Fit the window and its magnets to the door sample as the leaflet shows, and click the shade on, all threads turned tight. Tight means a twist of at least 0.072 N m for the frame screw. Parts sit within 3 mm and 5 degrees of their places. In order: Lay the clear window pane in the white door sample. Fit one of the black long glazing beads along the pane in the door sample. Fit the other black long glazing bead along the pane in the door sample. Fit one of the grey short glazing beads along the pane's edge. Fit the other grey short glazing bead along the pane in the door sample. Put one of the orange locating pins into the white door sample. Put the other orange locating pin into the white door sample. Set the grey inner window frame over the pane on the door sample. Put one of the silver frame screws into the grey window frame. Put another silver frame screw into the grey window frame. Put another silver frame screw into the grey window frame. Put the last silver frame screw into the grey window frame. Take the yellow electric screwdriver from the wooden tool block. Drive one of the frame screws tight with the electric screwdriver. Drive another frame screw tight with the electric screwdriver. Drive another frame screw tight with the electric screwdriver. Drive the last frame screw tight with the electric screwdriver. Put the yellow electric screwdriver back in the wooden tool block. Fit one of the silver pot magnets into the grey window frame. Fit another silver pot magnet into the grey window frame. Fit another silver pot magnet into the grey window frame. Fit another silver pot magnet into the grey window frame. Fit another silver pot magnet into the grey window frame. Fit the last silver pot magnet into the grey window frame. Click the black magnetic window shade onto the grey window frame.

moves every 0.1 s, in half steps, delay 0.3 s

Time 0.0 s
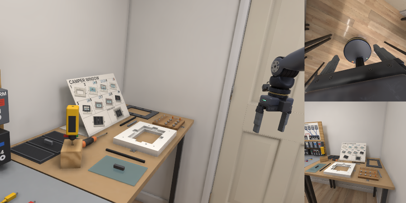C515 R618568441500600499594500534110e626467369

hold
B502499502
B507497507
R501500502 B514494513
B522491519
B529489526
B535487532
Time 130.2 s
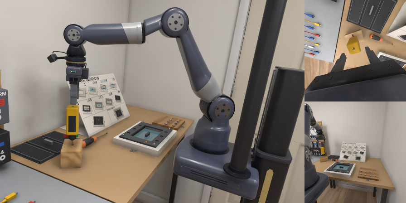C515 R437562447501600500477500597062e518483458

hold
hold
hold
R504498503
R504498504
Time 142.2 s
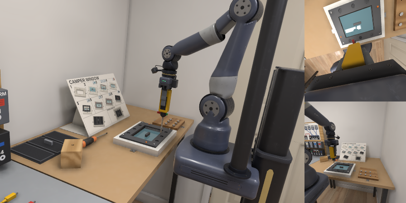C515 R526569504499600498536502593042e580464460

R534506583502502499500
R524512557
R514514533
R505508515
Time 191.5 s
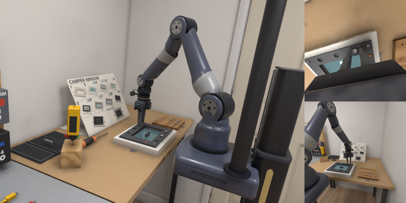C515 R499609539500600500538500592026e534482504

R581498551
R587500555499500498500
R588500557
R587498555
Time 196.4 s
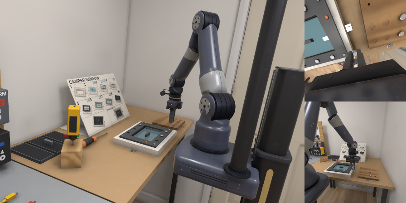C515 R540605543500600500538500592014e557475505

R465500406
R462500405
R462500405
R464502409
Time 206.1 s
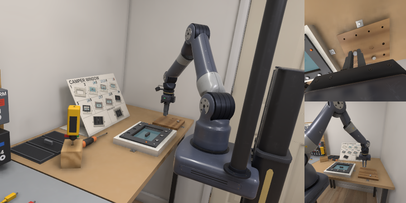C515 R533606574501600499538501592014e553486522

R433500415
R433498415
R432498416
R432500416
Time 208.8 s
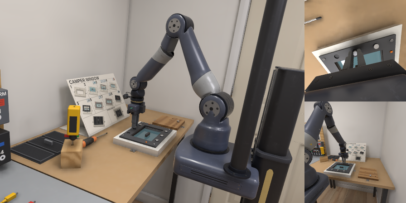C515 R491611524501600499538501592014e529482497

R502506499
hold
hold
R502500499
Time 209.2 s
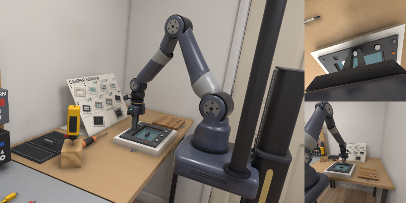C515 R491613524501600499538501592014e528483497

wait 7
R502500499500500500512
hold
hold
R501498502
R501496502
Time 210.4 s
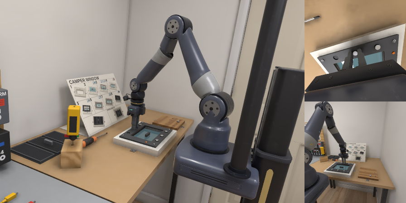C515 R492613524501600499539501592021e528483497

R500488500
R503480501
R506480504
R515482513
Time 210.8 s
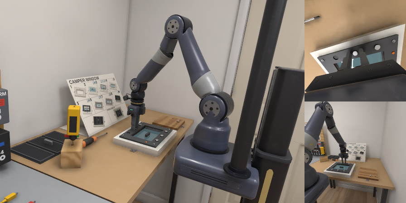C515 R492612524501600499538501592026e528483497

R532488529
R550494547
R565496559
R574498568
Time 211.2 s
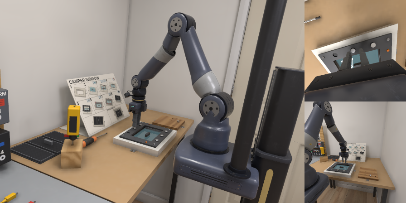C515 R494608526501600499538501592026e531481496

R577500569
R577500571
R577500571
R577500571
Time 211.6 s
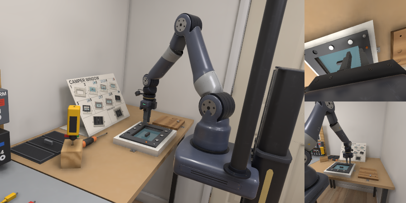C515 R508608539501600498538501592026e539480502

R575498570
R575498570
R575500570
R577500569
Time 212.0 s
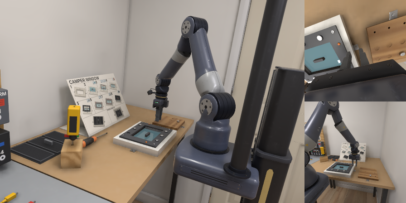C515 R525608555500600498538502592026e547481511

R575500570
R574502568
R569508564
R557512552
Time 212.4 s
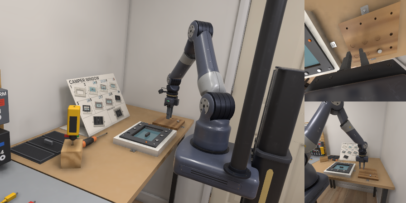C515 R541608570500600498538502592026e556483518

R536516533
R516516514
R507510505
hold
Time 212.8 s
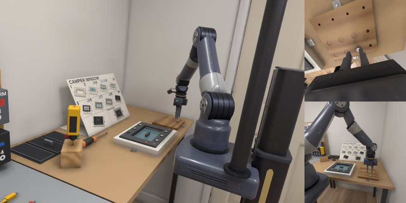C515 R555610583500600498538502592026e563488526

R499500498
hold
hold
hold
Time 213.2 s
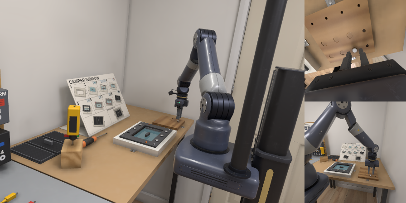C515 R557612584500600498538501592026e564490529

hold
R498498496
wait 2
R500502500501500502500
R500510500
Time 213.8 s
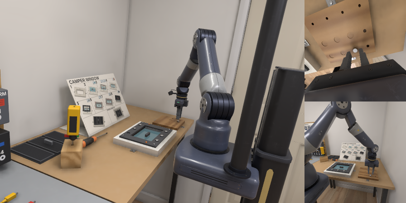C515 R556612584500600499538501592026e564490529

R502518499
R499522498
R499520498
hold
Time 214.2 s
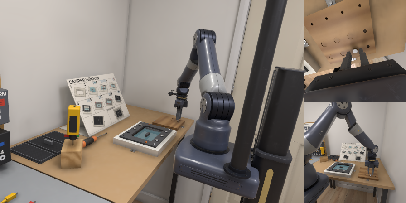C515 R556614584500600499538501592026e564491529

hold
R500500500500500500474
hold
hold
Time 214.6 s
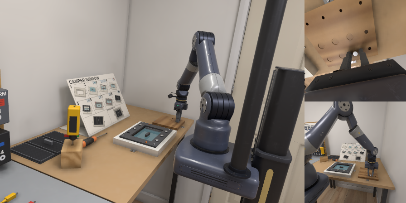C515 R556617584500600499538501592026e564493531

R501498497
hold
hold
hold
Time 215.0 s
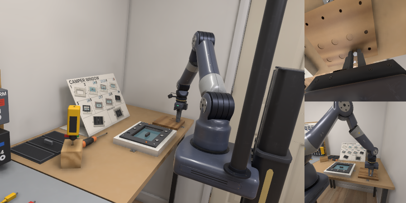C515 R556617584500600499538501592014e564493531

R499486498
R499472498
R497460495
R490454489
R470460466
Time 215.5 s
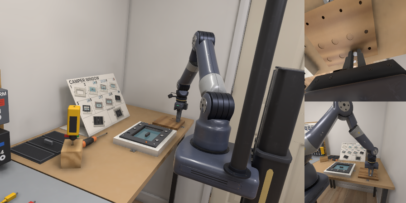C515 R556616584500600499538501592014e564492531

R450474444
R434486430
R430494425
R428498422
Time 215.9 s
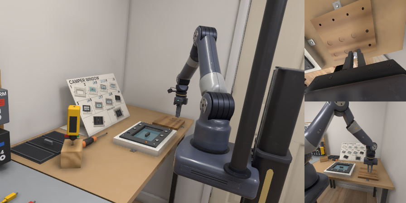C515 R553607581500600499539501592014e563487524

R428500422
R428500422
R429500424
R428500422
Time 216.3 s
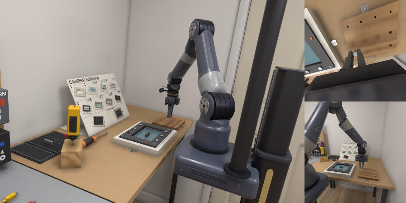C515 R538606565500600499538501592014e555481515

R427498420
R428498422
R429500424
R429500424
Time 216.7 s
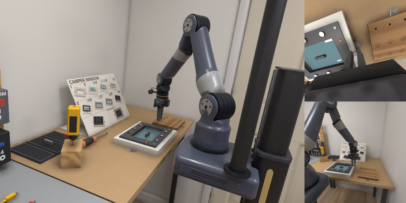C515 R522606548501600499539500592014e547478507

R428498422
R428500422
R429502424
R433506428
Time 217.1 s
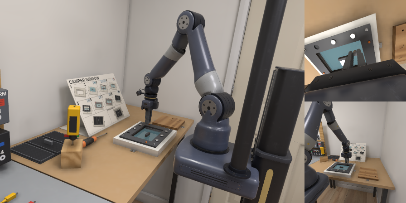C515 R506606531501600499539500592014e540477498

R441512440501500502500
R463518460
R481518480
R496512496
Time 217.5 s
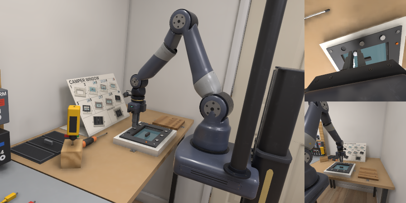C515 R490606514501600500538500592014e531478490

hold
hold
R500498500
hold
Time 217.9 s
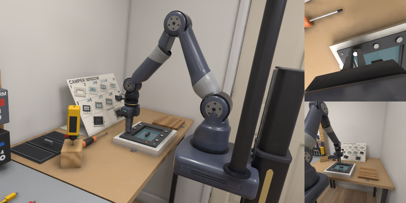C515 R485610509501600500539500592014e526481488

R502502499
R502506499498498501500
R502508499
R502508499
R502508499
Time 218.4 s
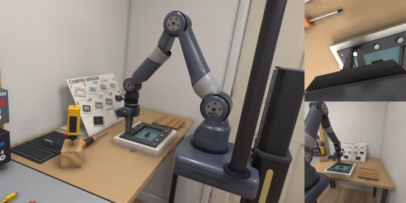C515 R485611509500600500538500592014e526481488

R501508502
hold
R500504500
R502502499500500500500
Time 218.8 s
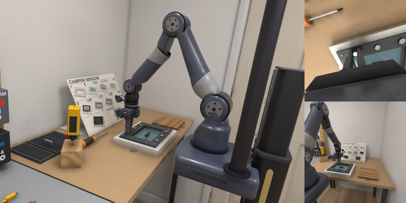C515 R485612509500600499538501593014e525482489

R502502499
R502502499500500500512
hold
hold
hold
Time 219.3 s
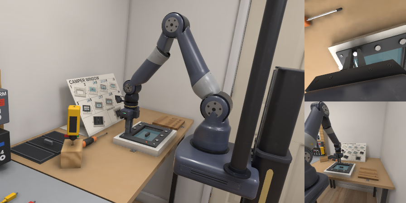C515 R485613509501600499538500593014e525482489

R500500500
R500490500
R500480500
R496476497
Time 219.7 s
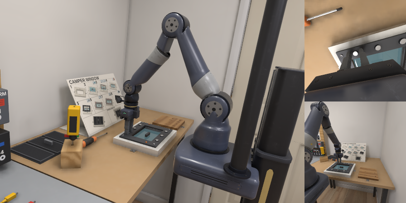C515 R485613509501600499538500593026e525482489

R486480494
R462488485501500502500
R438494477
R418496469501500502500
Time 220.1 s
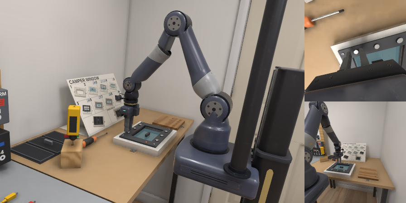C515 R484609508500600499538500593026e527480488

R409498465500502504500
R403498461
R404498463502500504500
R404500463502500504500
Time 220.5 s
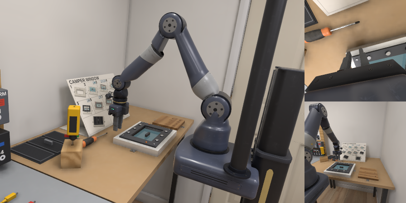C515 R469608503499600500538500593026e521483485

R401500462500500504500
R404498463500500504500
R404498463500500504500
R404498463502500504500
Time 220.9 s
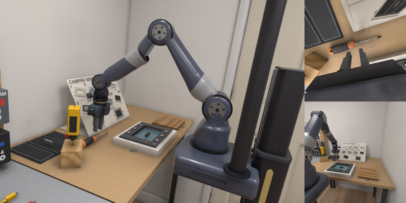C515 R447608494497600501539500592026e511491480

R405498460503500505500
R407498457
R409500451500500504500
R421506452500500504500
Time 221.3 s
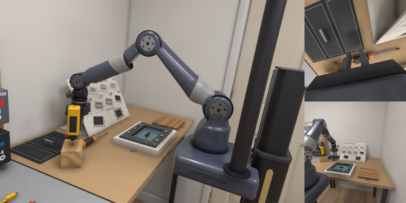C515 R425608486495600502539500592026e500502476

R434512457500500504500
R460518473500500504500
R483520488
R498512496
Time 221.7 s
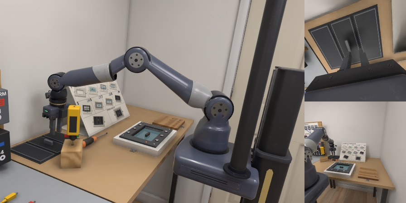C515 R405609475493600503539500592026e489522469

hold
hold
hold
hold
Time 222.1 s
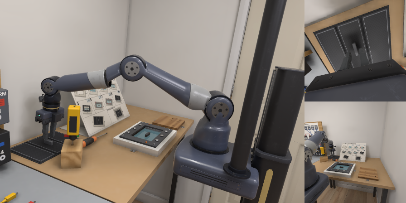C515 R402613473492600503539500592026e487526468

hold
R502496504
hold
R504496503
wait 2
R503506501
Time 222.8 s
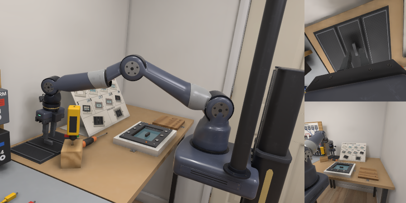C515 R402612473492600503539501592026e487526468

R504514500502500499500
R504522500
R504526500
R504524503
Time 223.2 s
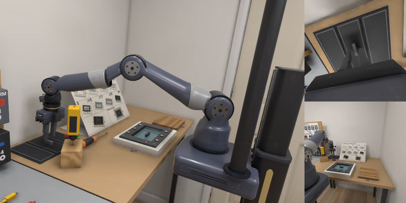C515 R402613473491600503539501592026e487526468

R503516501
R503508501
hold
hold
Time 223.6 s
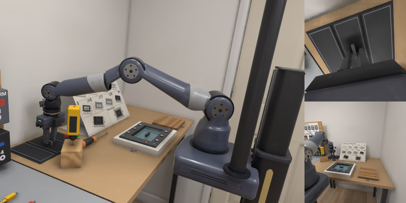C515 R403618473492600504539500592026e486529468

R503498501500500500474
hold
hold
hold
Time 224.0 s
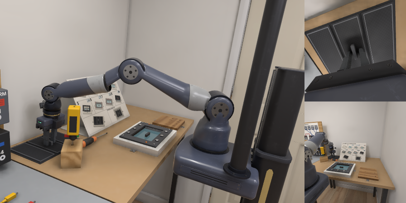C515 R403620473492600504539500592026e486529468

hold
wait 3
R503486501
R503468501
R501442502
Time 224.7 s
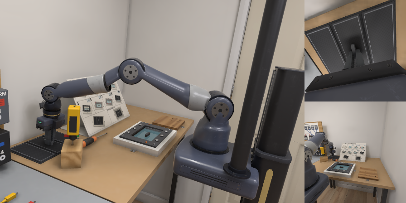C515 R403620473492600504539499592009e486529468

R501420502
R503402501
R504394498
R505392497
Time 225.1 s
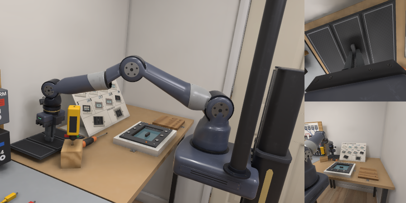C515 R403613473492600504539500592009e487526468

R507396496
R508394494
R512396492
R520396495
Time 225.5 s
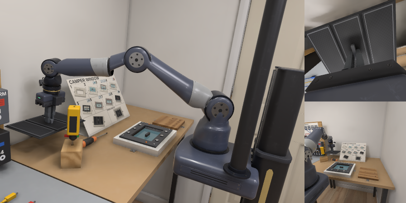C515 R403592473492600504539500592009e491517468

R530400497
R553414503
R575436508
R594460514
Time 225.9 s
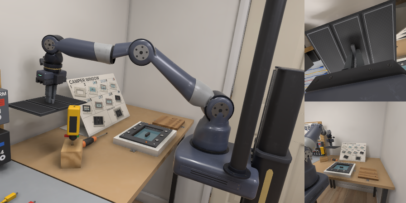C515 R405569471492600504539500592009e495509467

R601482519
R604494520
R605498519
R605498519
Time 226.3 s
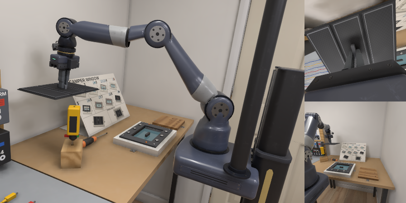C515 R420555473492600504538500592009e510490467

R606498521
R605500522
R604504525
R599514529
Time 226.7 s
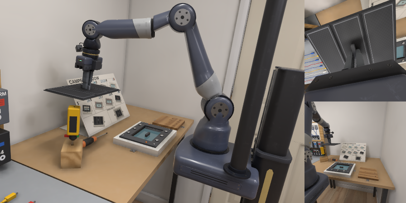C515 R443554477492600504539500592009e530475468

R595524535
R587538542
R578548549
R569556553
